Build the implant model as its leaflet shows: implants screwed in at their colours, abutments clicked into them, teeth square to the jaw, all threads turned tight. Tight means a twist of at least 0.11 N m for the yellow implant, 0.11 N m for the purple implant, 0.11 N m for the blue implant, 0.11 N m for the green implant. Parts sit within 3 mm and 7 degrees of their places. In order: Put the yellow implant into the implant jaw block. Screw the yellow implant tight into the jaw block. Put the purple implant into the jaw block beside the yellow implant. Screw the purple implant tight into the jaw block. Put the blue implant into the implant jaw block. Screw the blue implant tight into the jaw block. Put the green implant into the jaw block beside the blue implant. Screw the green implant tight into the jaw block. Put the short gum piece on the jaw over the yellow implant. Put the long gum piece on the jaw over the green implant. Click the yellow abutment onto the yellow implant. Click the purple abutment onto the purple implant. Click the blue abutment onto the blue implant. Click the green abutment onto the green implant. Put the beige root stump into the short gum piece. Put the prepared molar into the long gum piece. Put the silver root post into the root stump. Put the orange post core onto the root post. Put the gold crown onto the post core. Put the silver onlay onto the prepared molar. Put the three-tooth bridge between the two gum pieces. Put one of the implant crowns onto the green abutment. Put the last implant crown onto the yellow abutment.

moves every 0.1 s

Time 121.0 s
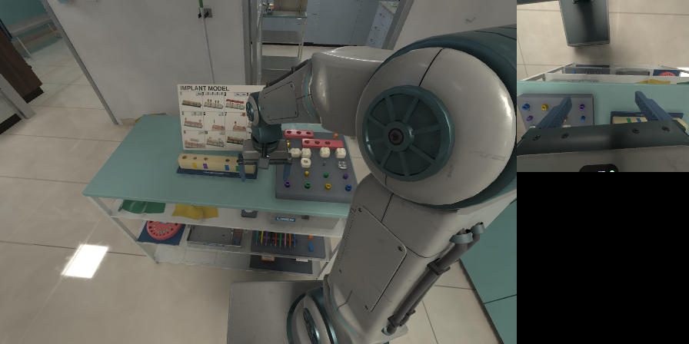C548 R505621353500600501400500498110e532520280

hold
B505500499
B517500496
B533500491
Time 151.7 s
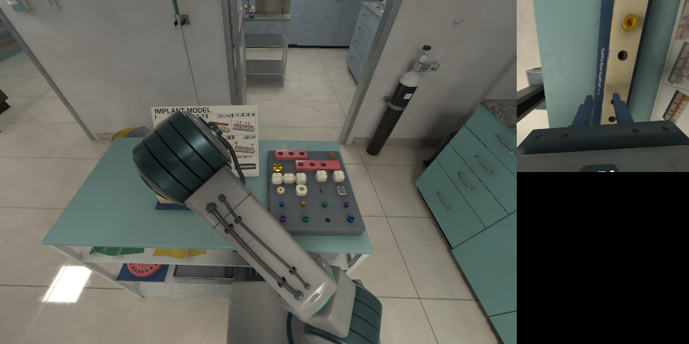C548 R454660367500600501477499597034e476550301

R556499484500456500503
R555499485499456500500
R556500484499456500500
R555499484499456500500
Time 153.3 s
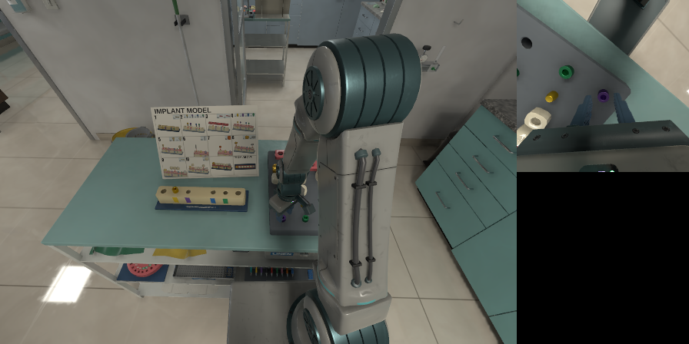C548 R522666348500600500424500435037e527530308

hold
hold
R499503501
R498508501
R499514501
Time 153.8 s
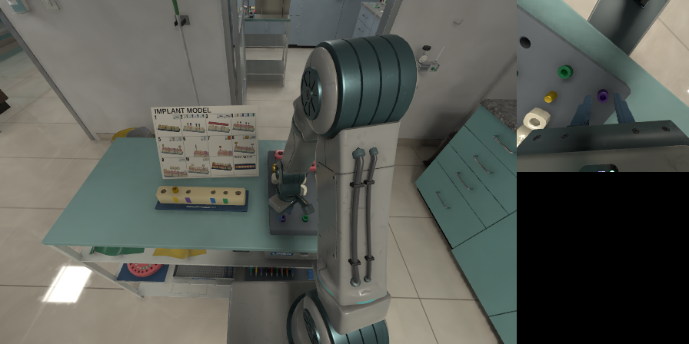C548 R522667349500600500424500435037e526530309

R500516501
R500511500
R500505500
R500501500
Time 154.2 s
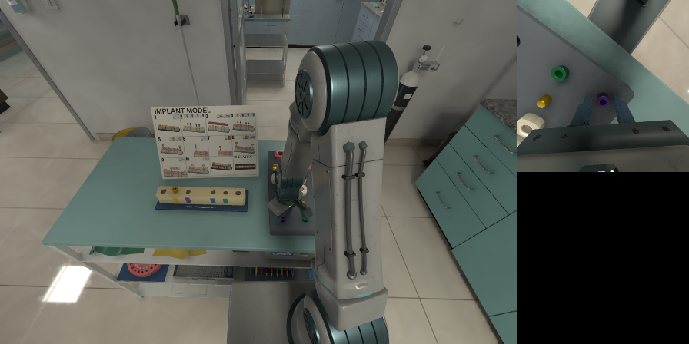C548 R522672349500600500424500435037e525533313

hold
R500500500
R500500500500500501463
hold
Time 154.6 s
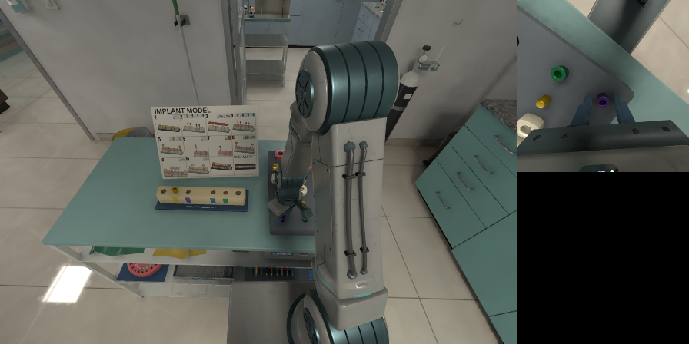C548 R522672349500600500424500435037e526533314

R500500500500500500500
hold
hold
R501500500
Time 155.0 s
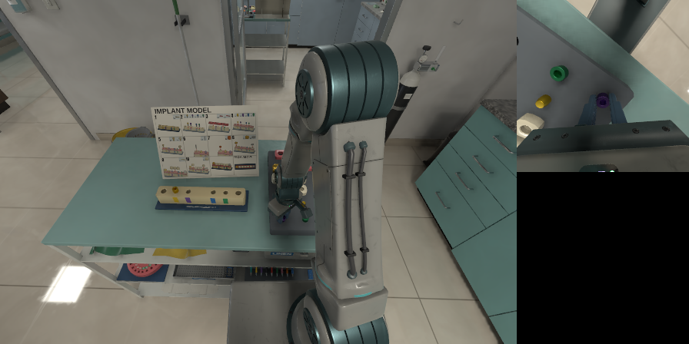C548 R522672349500600500424500435020e526533314

hold
hold
hold
R500487500
R500474500500499500500
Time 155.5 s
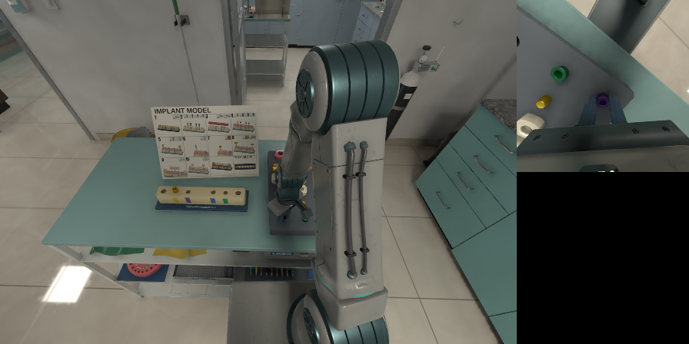C548 R522672349500600500424500435020e526532312

R499462500500495500500
R495459501500489500500
R483461506500475500500
R469467510500461500500
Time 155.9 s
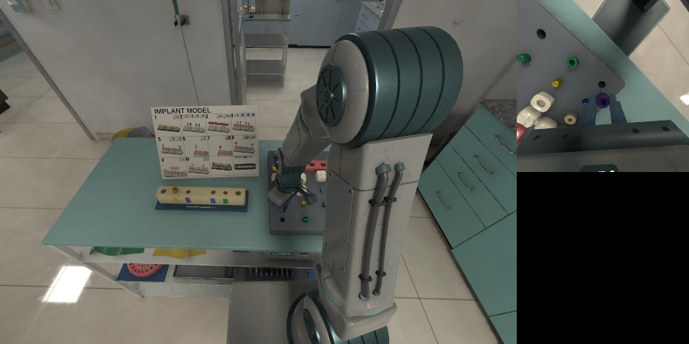C548 R519655350500600501436500424020e528525299

R456479514499451500500
R448490517499448500500
R445498517500448501500e483509519
R444500517500450501500
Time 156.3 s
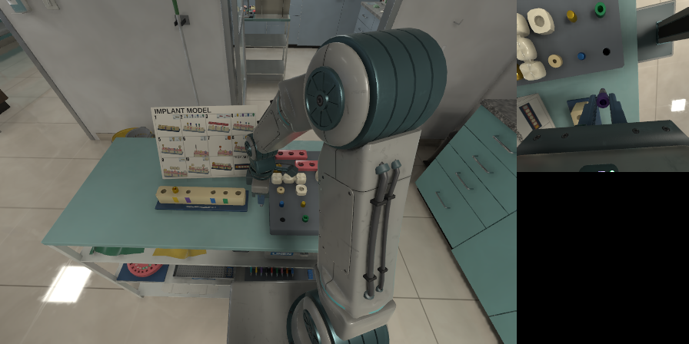C548 R500650356500600500500500400020e525527301

R444500517500450501500
R443500518500449501500
R444500518500448501500
R444500517500449501500
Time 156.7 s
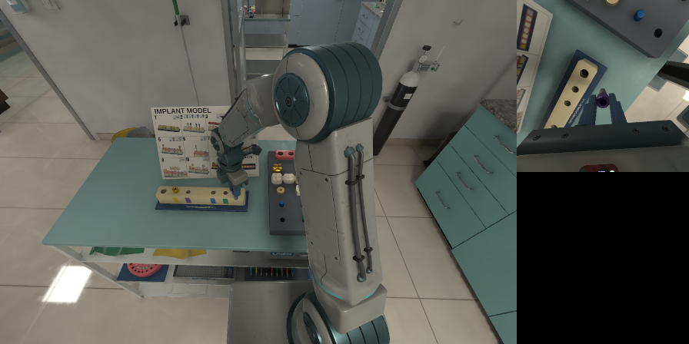C548 R477650363501600499565499424020e518533311

R444500517500449501500
R444500518500449501500
R444500518500450501500
R444501517500450502500
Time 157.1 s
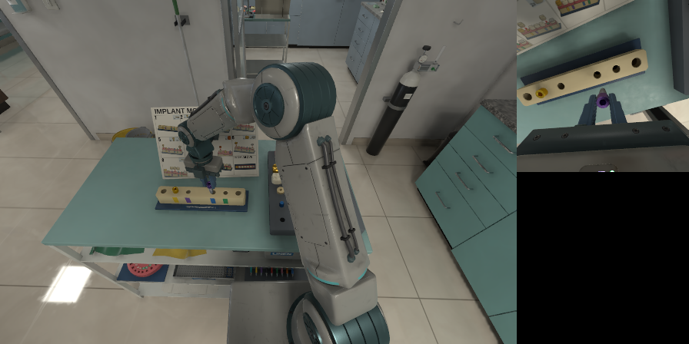C548 R455650370501600499599499484020e511543323

R447502516500448502500
R453503515500447501500e479532522
R464506512501454501500
R475509507501465501500
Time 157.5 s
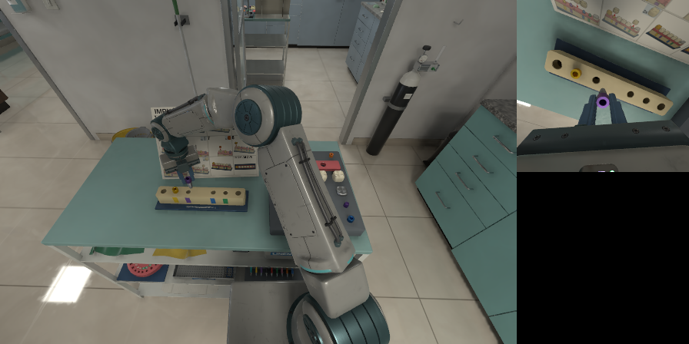C548 R436651375501600500586500551020e503555332

R488507504500481501500
hold
hold
hold
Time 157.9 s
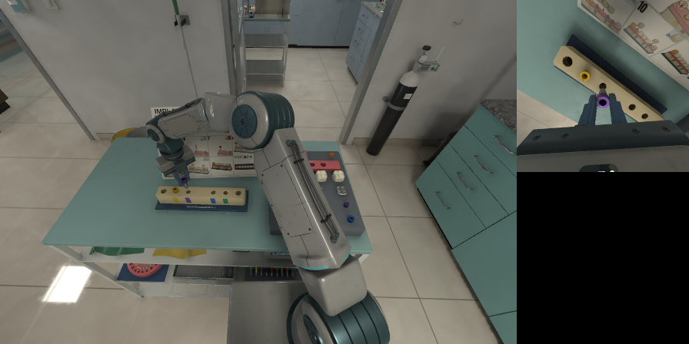C548 R433653376500600500576500565020e501559334

hold
R500509500
R500519500
R500527499
